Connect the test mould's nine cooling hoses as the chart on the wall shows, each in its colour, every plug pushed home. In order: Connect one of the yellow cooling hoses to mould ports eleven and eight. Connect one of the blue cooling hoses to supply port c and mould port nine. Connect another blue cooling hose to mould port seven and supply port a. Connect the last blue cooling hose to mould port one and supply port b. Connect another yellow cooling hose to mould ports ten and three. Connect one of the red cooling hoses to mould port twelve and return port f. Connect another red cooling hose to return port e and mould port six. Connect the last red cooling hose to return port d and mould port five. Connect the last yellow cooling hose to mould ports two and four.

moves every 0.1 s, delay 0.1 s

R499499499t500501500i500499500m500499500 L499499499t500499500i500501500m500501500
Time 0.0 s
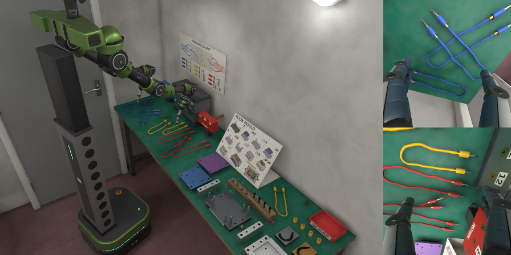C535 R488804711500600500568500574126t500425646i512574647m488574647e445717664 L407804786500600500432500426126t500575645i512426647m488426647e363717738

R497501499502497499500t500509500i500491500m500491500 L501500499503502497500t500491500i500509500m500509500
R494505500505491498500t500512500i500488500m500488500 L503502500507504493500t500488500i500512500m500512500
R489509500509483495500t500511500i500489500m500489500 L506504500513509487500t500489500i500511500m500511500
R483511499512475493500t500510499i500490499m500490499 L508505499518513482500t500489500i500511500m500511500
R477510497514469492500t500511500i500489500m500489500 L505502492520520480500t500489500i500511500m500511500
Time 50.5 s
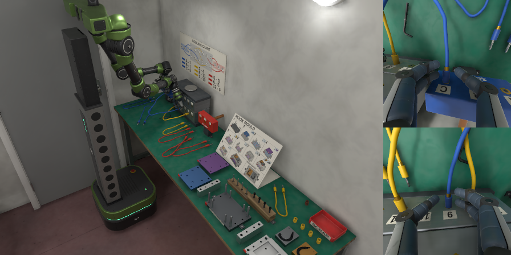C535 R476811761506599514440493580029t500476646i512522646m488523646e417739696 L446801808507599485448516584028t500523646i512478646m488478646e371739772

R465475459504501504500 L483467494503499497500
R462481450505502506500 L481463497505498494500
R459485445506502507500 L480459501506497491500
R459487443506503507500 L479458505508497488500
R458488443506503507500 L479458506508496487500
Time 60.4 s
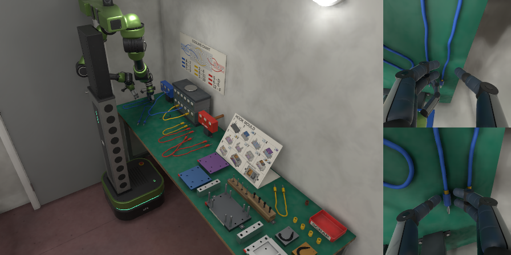C535 R413830822498598519452482586023t500480645i512520646m488520646e411732750 L380817818525596516446500584028t500523646i512478646m488478646e302730765

Rt500500501i500499500m500499500
Rt500503499i500496499m500497499
R500501499t500509496i500492497m500491497
Rt500515493i500487495m500486495
hold
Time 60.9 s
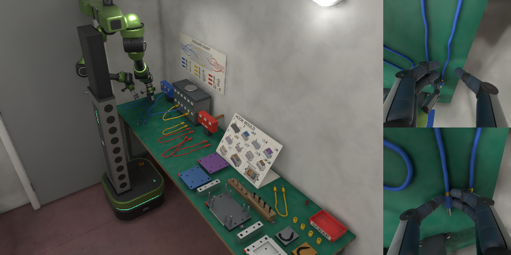C535 R413831822498598519452482586010t500488642i512513645m488515645e411731751 L380817818525596516446500584028t500523646i512478646m488478646e302730765

Rt500514494i500488495m500487495
hold
hold
R501493497t500522488i500481491m500480491
R502484496501500501500t500525486i500478490m500477490
R504472491504500502500t500525485
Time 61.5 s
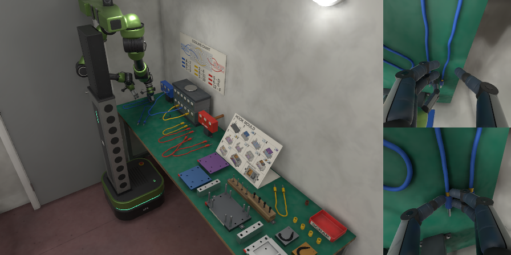C535 R413831822498598519452482586007t500490642i512513644m488515645e411731750 L380817818525596516446500584028t500523646i512478646m488478646e302730765

R506463486508500505500i500477489m500476489
R509461476514500508500t500523486i500478489m500476489 L506500502499501501500
R513461467520499511500t500511495i500486494m500487494 L516501507498501503500
R517469458523499513500t500485510i500507506m500507506 L530502514497502506500
R516479462520499511500t500488510i500505506m500506506 L532502515497502506500
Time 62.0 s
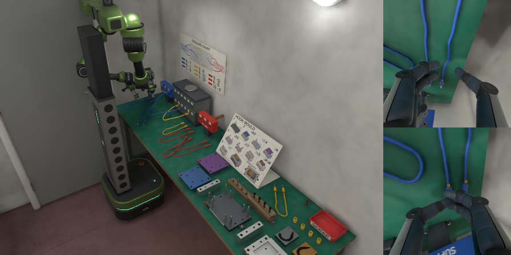C535 R415819817492595530454469583000t500503636i512503641m488503641e414743730 L381817819524596515447500584028t500523646i512478646m488478646e303731764

R511489473t500491508i500502504m500503504 L524502512497501505500
Rt500498503i500498501m500498501 L513501506
R501498495503500501500t500501500i500498499m500498499
Rt500515492i500487494m500487494
Rt500526483i500478488m500478488
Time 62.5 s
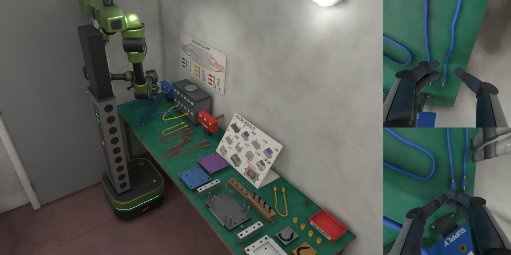C535 R419814808482587546457451576000t500493645i512505647m488506646e416749710 L389818823519598511448500585028t500523646i512478646m488478646e313738766

Rt500528480i500476486m500477487
Rt500522485i500481489m500482490
Rt500511492i500491494m500492494 L495499496501500499500
Rt500492501i500509501m500508501 L488498493502500498500
Rt500477504i500522503m500521503 L479497489503499496500
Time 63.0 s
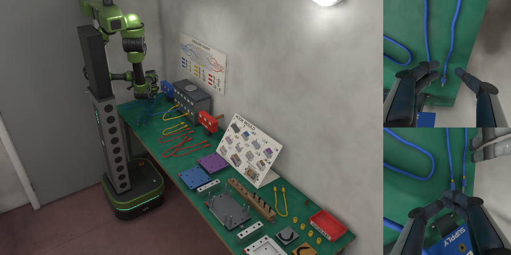C535 R419814808483587547457451576000t500501640i512500644m488500643e416749709 L389818823519597511448500585028t500523646i512478646m488478646e313738766

R499500500t500476505i500522504m500522504 L475496487503499495500
R496503507496500497500i500517503m500517503 L475496487503499495500
R492507516490500494500m500507501 L480497489503499496500
R487511528484500491500 L486498493
R484515537479500488500
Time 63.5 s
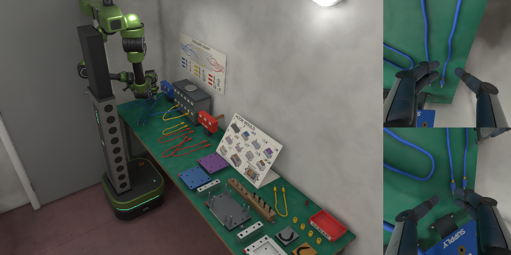C535 R418815809484588544456454577029t500477645i512522647m488522647e416749712 L381817819524596515447500585028t500523646i512478646m488478646e304732764

R484514536480500489500i500500499
R486511530482500490500t500501500i500499499m500499499
R491505518 L500500499
R495502508494500496500
hold
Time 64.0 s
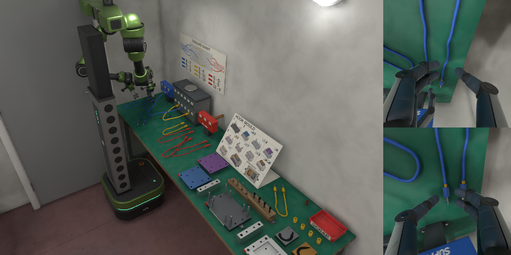C535 R413820821497598522452479585028t500477645i512522647m488522646e412738741 L379817819525596516446500584028t500523646i512478646m488478646e301730764

hold
hold
R500499500
hold
hold
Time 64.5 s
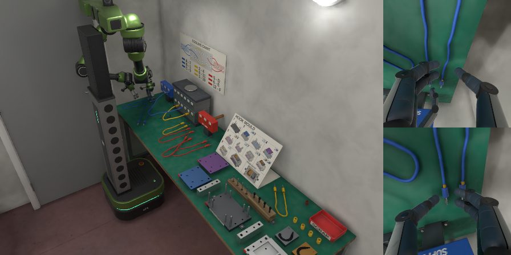C535 R413820821498598520451482586028t500477645i512522646m488521646e412736743 L379817818525596516446500584028t500523646i512478646m488478646e301730765

R500509499
R501518500
R501526500
R500528501t500503500i500497500m500498500
R500524500t500504499i500496499m500497499
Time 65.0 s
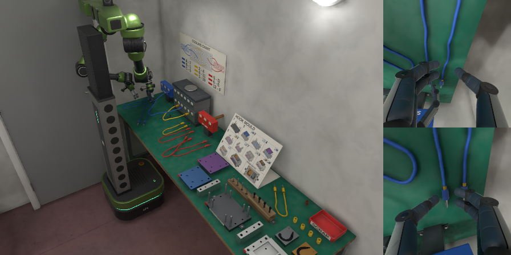C535 R413824822498598520451482586028t500477645i512522646m488521646e412734746 L379817818525596516446500584028t500523646i512478646m488478646e301730765

R500519499t500502500i500497500m500498500
R500511499500500500500t500505499i500496499m500496500
Rt500512496i500491497m500491498
Rt500513496i500490497m500490497
Rt500515494i500487495m500487495
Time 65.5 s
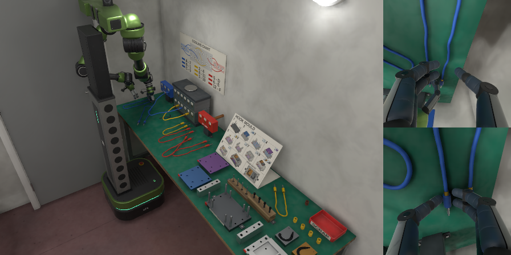C535 R413831822498598519451482586014t500485643i512516645m488516646e411730752 L379817818525595516446500584028t500523646i512478646m488478646e301730765

Rt500514494i500487496m500486495
hold
hold
Rm500486495
Rt500514494i500488495
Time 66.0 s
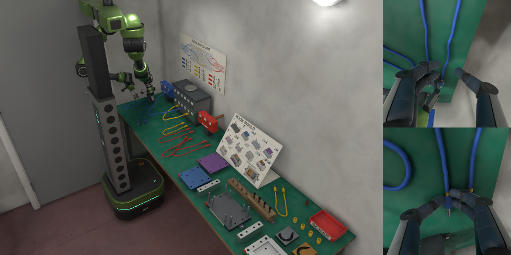C535 R413831822498598519452482586007t500489642i512512645m488514645e411730752 L379817818525595516446500584028t500523646i512478646m488478646e301730765

hold
hold
R500494497t500522488i500481491m500479490
R501485494501501500500t500525485i500478489m500476488
R501473489505501501500t500526485
R502464484509502501500i500478489
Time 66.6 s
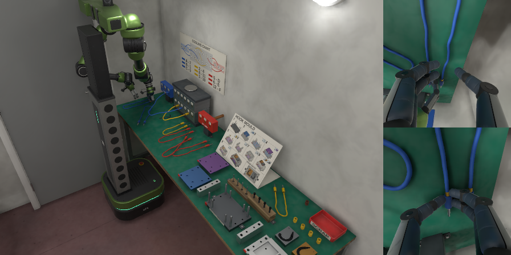C535 R413830822498598519452482586006t500490641i512512645m488514645e411732750 L379817818525596516446500584028t500523646i512478646m488478646e301730765

R503461476515502502500
R504462466521503503500i500477489
R505467456526503503500
R506476448529504503500
R506485445528504503500 L502500500
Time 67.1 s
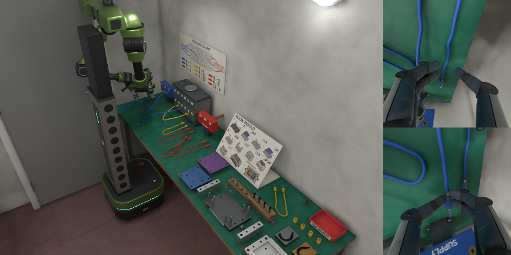C535 R414817814497592538455465582006t500490641i512512645m488514645e414746722 L379817818525596516446500584028t500523646i512478646m488478646e301730765

R505492450524503503500t500522488i500480490m500478490 L511501505499500502500
R504496461518502502500t500518491i500483492m500481492 L524502511497501505500
R503498476t500507498i500490497m500490497 L541504520495501508500
R502499488t500508497i500490496m500490496 L553505527494502510500
R501500496503500500500t500489509i500504505m500505505 L550505526494501509500
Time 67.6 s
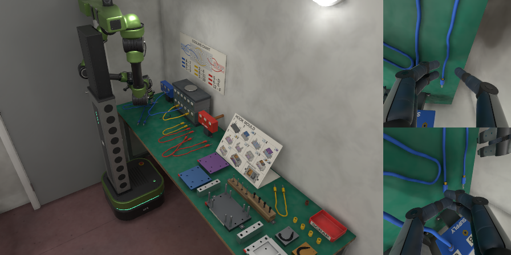C535 R416813797496578563459441570000t500501637i512503642m488503642e416750689 L385818820522597514447500585028t500523646i512478646m488478646e308735765

Rt500490508i500503504m500504504 L534503518
R500500499501500500500t500492507i500501503m500502503
Rt500498503m500498501
Rt500510495i500491496m500491496
Rt500524486i500481490m500481490
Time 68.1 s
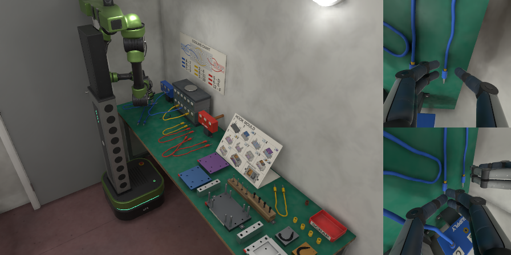C535 R416813797496576565459440568000t500493645i512505647m488506646e416750687 L397819827514599508448500585028t500523646i512478646m488478646e323743770

Rt500529479i500475485m500476486
Rt500521486i500481490m500482491
Rt500515490i500486492m500487493 L499500499501502500500
Rt500501497i500500498m500500498 L494500496503507499500
Rt500484503i500516502m500515502 L488500491505514498500
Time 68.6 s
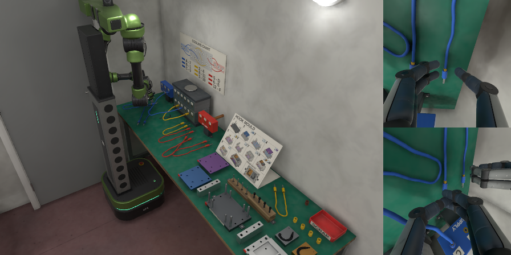C535 R416813797496576565459440568000t500501641i512499644m488500644e416750687 L397819827514599509448500585028t500523646i512478646m488478646e323743770

Rt500475504i500523503m500523503 L480501486508522496500
R499500501498500500500i500522504 L476501484510528495500
R499502505494500499500i500513502 L474501482511531494500
R499504511487500497500 L475501483511530495500
R500507518479500496500t500499501m500501500 L479500485509525495500
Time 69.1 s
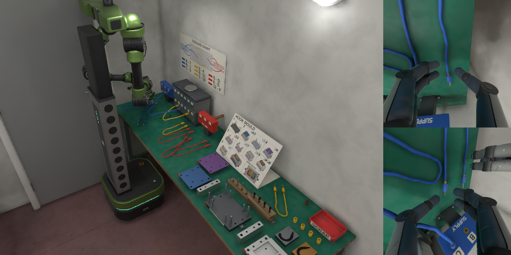C535 R416813797496577563459441570028t500477645i512522647m488522647e416750688 L391819823521597513472493596028t500523646i512478646m488478646e310736766

R500509524473500495500 L485500489506519496500
R500511528468500494500 L492500493
R499511529466499494500t500501500i500499500m500499500 L496500496502506499500
R499510528467499494500
R499508525470500495500
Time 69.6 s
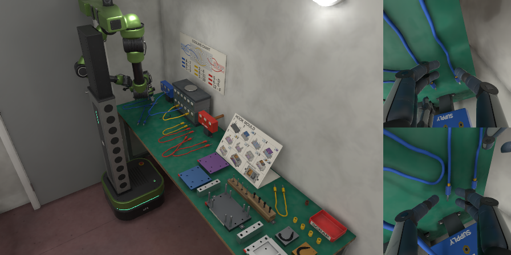C535 R416818805502594535456469584030t500476646i512523647m488523647e414748715 L385819819529595515495486599028t500523646i512478646m488478646e301729761

R500506519476500496500
R500503512483500497500
R500501505490500498500
hold
hold
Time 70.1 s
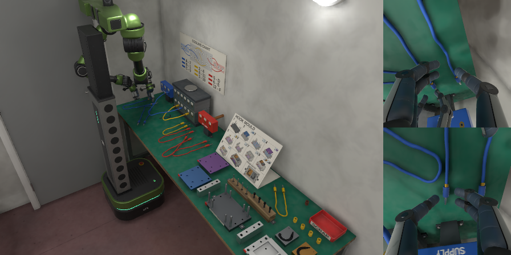C535 R416821812507600505455498589029t500476645i512522647m488522647e411736743 L385820819529595515496485599028t500523646i512478646m488478646e301728762

hold
hold
hold
R500509499500499500500t500499500i500501500m500501500
R500519498
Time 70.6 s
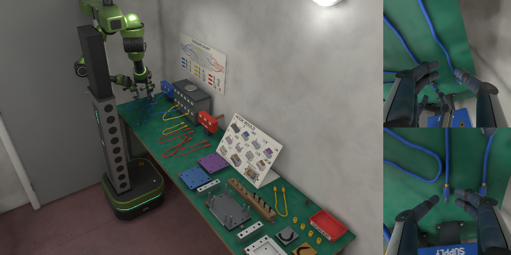C535 R416821812507600504455500589029t500476645i512522647m488522647e411735744 L385820819529595515496485599028t500523646i512478646m488478646e301728761

R500526498
R500528498
R500524499
R500519499
hold
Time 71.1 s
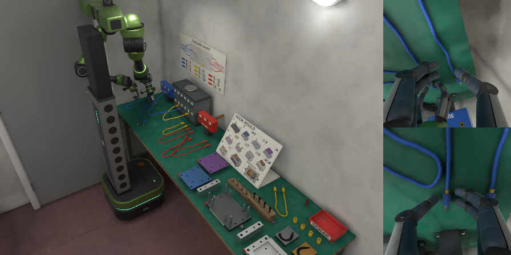C535 R416829811507600504454500589031t500475645i512523647m488523647e411732750 L385820819529595515496485599028t500523646i512478646m488478646e301728761

Ri500501500
R501505497t500504500i500497501m500495500 L501500499
hold
Rm500494500
Rt500505500i500496501m500494500
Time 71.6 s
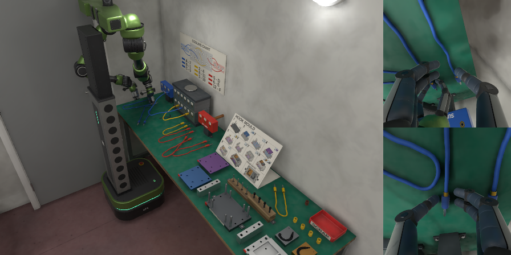C535 R416831812507600504454500589027t500477645i512521646m488520647e410729753 L385820819529594516496485599028t500523646i512478646m488478646e301729762

Rm500494500
Rt500505500i500496501m500494500
Rt500505500i500496500m500494499
Ri500496500m500494499
Rt500505500m500495500
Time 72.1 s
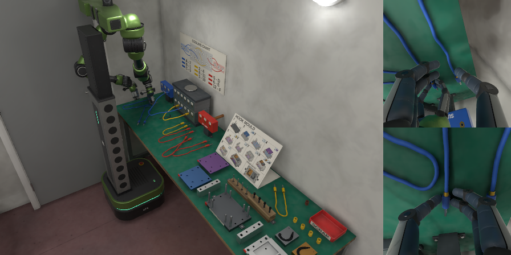C535 R415831812506600504454499589016t500482645i512519646m488512647e410729753 L385820819529594516496485599028t500523646i512478646m488478646e301729762

Rt500499500i500501501m500499500
Rt500507497i500496499m500493497
Rt500515493i500490496m500486493
Rt500521490i500486495m500482491
Ri500489496
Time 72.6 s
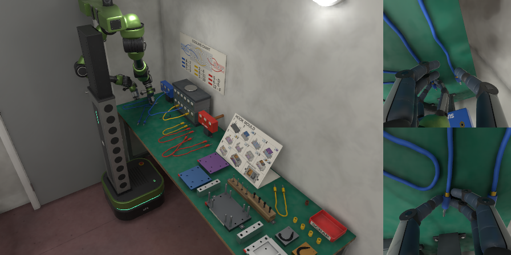C535 R416831812507600504454500589010t500485644i512514645m488510646e410729753 L385820819529594515496485599028t500523646i512478646m488478646e301729761

Ri500489496m500483493
hold
hold
R501502496
R501494495t500522489i500485494m500480490
R501485493501499501500t500523488m500479490
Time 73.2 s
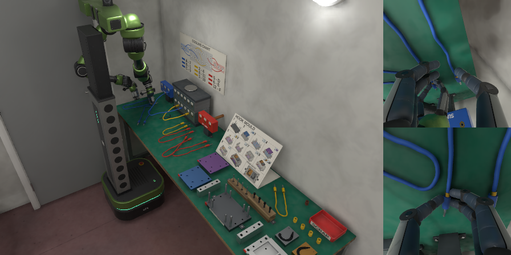C535 R416831812507600504454499589009t500486643i512513644m488511646e410729753 L385820819529595515496485599028t500523646i512478646m488478646e301729762

R500475491506499503500t500523488i500484494
R500468489511499506500
R499465486516499508500
R499464481522498512500
R499466475528498515500
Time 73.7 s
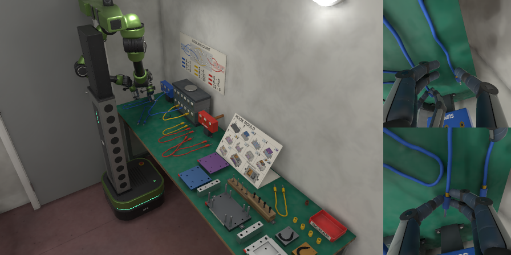C535 R416822809501599515454487588008t500486643i512512645m488511646e412740736 L385820819529595515496485599028t500523646i512478646m488478646e301729762

R498474467531497517500
R497482462531497517500 L501500500500499500500
R496489463527497515500 L508500504498494502500
R497493470521498512500 L518500510496488504500
R497496480514499507500 L531500518492480506500
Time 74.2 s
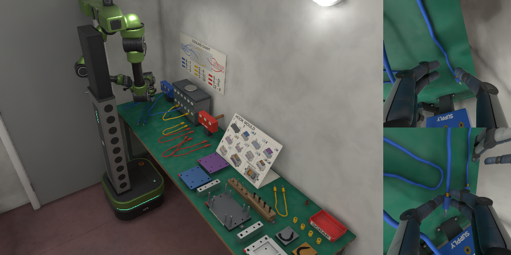C535 R414814798481585549457448574008t500486643i512513645m488511646e416750701 L386820820528595515494486599028t500523646i512478646m488478646e301729762

R499498490 L541501525489474509500
L548501528487471510500
R501500499501500501500 L548501528487471511500
L542499523489475509500
L532499517491480507500
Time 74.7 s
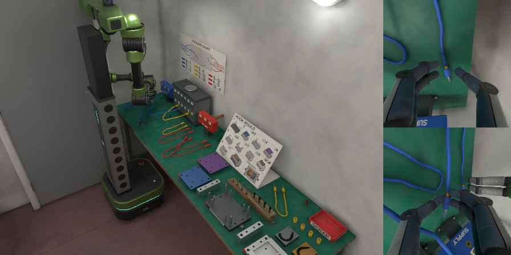C535 R414813795477579556460440569008t500487643i512513645m488511646e415750690 L401820829513599509462497593028t500523646i512478646m488478646e322743771

L519498510
L509499505497493503500
L503499501
hold
L500499499500500500500
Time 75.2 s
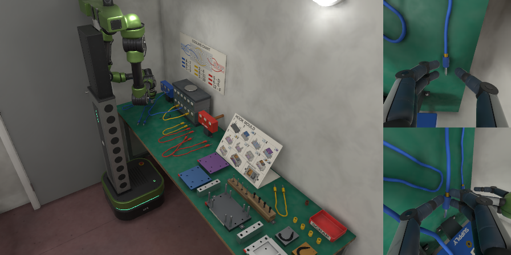C535 R414813795477579556460440569008t500487643i512513645m488511646e415750690 L407820832507600504449500586028t500523646i512478646m488478646e337748777

hold
L499501499
L498509497500496500500
L497519495500492500500
L497526494500491500500
L498528495500493500500t500497500i500503500m500503500
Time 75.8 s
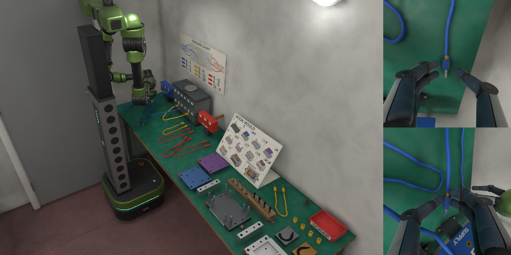C535 R414813795477579556460440569008t500487643i512513645m488511646e415750690 L407823832507600504446500584028t500523646i512478646m488478646e337748777

L498524496t500494498i500503499m500503499
L499519497t500498500i500502500m500502500
L499512498t500494498i500504499m500504499
Lt500489496i500509498m500509498
Lt500497499i500501500m500501500
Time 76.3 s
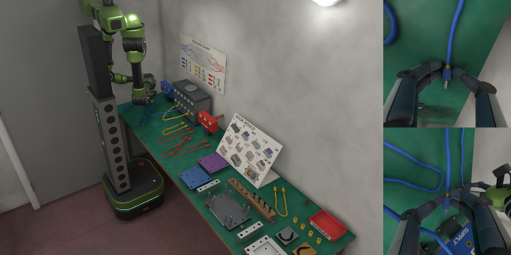C535 R414813795477579556460440569008t500487643i512513645m488511646e415750690 L407831830507600504442500581019t500517644i512481645m488482646e339749778

Lt500492497i500506499m500506498
Lt500487494i500509497m500512495
Lt500485493i500511497m500514495
Lt500486493i500512496
Lt500486494i500512497
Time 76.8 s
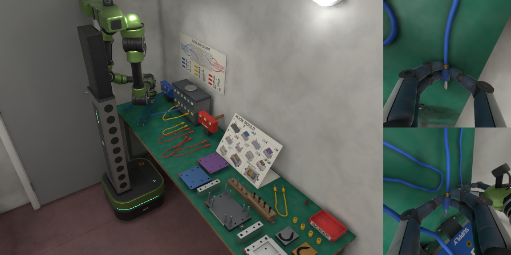C535 R414813795477579556460440569008t500487643i512512645m488511646e415750690 L407831830507600504442501581009t500511642i512486644m488485645e339749779

hold
hold
R502489498498499499500 L499497500t500482491i500515495m500517493
R506476497495497497500 L500491500t500481490i500516494m500519492
R515459493491495494500 L502483499t500480490i500517494
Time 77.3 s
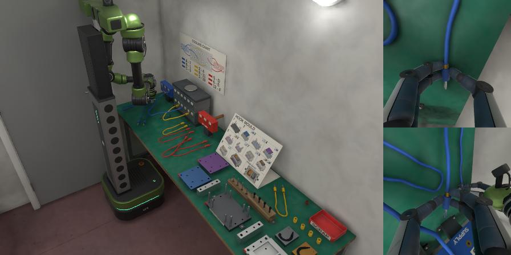C535 R414812795477580555459440569008t500487643i512512645m488511646e415750690 L407831830507600504442500581008t500511642i512486644m488485645e339749778

R524451489487493492500 L506474499500501499500i500517493
R538456481485491490500 L510467496499503499500
R550468474485491489500 L514462494497504499500
R560482468485490488500 L518459492496506499500
R565494466486491488500 L520457491496507499500
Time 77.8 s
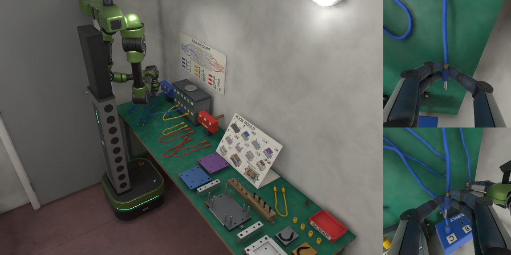C535 R426797789481590540446457573008t500487643i512512645m488511647e416750695 L410821830507600503444502583008t500510642i512486645m488485645e338748778

R563509467484491487500 L520457491496507499500
R557524470483491487500 L519459492496507499500
R543541477483491486500 L519466496496506499500
R530550486485491487500 L520475500
R521545495489493490500 L518485504
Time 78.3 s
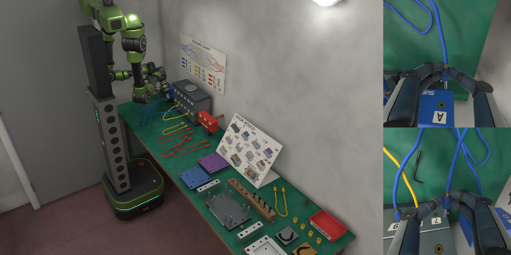C535 R448804778493598519433481572008t500487643i512513645m488511647e416750697 L418806827509600497452507587008t500510642i512486645m488485645e341749780

R517531502493496493500 L515492506499501500500
R513516504497498496500 L509496504
hold
L501499500
hold
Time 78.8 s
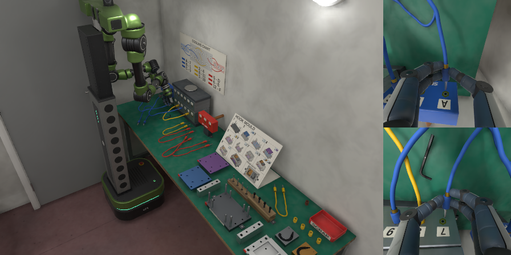C535 R454814778499599511428492569008t500487643i512513645m488511647e418750701 L422803829509600495453508588008t500510642i512486645m488485645e346750782

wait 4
R499500500
hold
hold
hold
R502499501499501501500 L502499501499500502500
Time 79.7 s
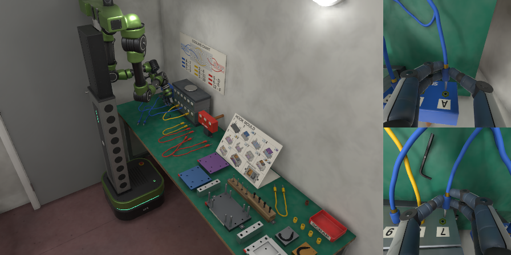C535 R454814778500599511428492569008t500487643i512513645m488511647e418750702 L422803829509600496453508588008t500510642i512486645m488485645e346750782

R505498502498503502500 L505498503498501504500
R508497504498504503500 L508497504497501505500
R509498504498504503500 L510497505497501505500
R509498504 L509498505497500504500
R508499504 L508499505
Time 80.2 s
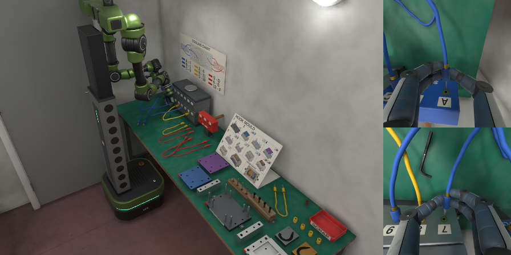C535 R456814780497600509431491572008t500487643i512513645m488511647e419750705 L425803830504600493453508588008t500510642i512486645m488485645e351750784

R507499503 L507499504
R506499503 L506499504
R504499502
L503499501
hold
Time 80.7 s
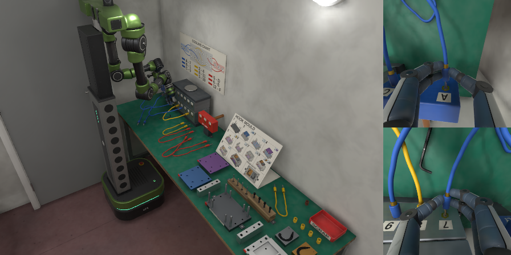C535 R459814781497600509432491572008t500487643i512513645m488511647e420749708 L427802832502600491453509588008t500510642i512486645m488485645e355750786

hold
hold
hold
R504499502t500528484i500480490m500474486 L503499502t500475485i500522490m500524489
R508499504t500529483i500479489m500473485 L506499504t500474484i500523489m500525488
R511499506i500478489m500472485 L510499507
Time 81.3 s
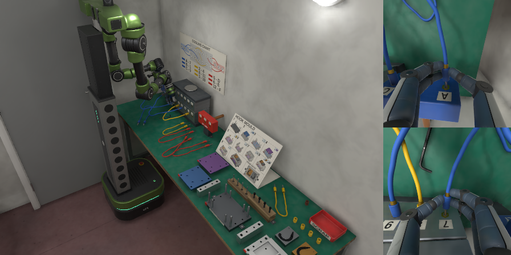C535 R459814782497600509432491572008t500487643i512513645m488511647e420749708 L428802832502600491453509588007t500510642i512486645m488485645e356750786

R513500507500500499500 L513499508t500474484
R514499509503501496500t500529483 L515499509501500500500
R514499510505501493500 L517499510
R513499508505501493500 L516499509
R513499509 L515498509
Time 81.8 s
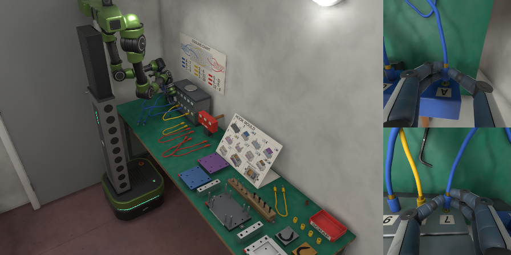C535 R462814783500599510432492573007t500488643i512513645m488512647e422749710 L430803834501600491453508588007t500509642i512486645m488485646e360750788

R513499509 L515498509
R513499510
hold
hold
L508498504
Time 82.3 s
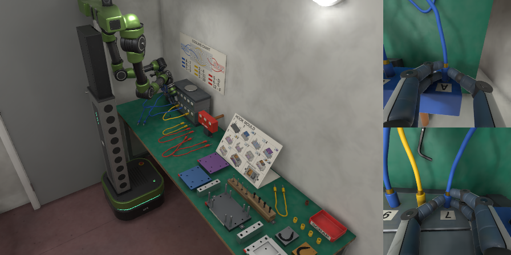C535 R464814784502599512432493573007t500489643i512513645m488512647e422749710 L433803835501600491453508588007t500509641i512486645m488485646e363750789

hold
hold
R504499503 L505498502
R501499501 L502499501
R499499499 L499499499
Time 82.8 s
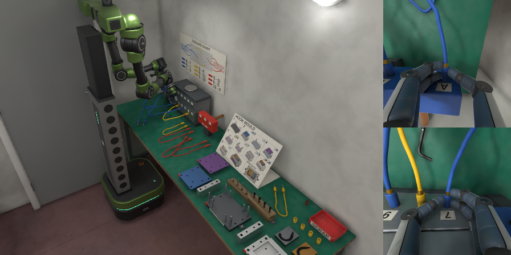C535 R464814784503599512432493573007t500489643i512513645m488512647e422749710 L432803835501600491453508588007t500509641i512486645m488485646e363750789

R497499498501500499500 L497499498
R497499497 L497499497
hold
L497499498t500477487i500522490m500524489
Lt500482490i500518492m500520491
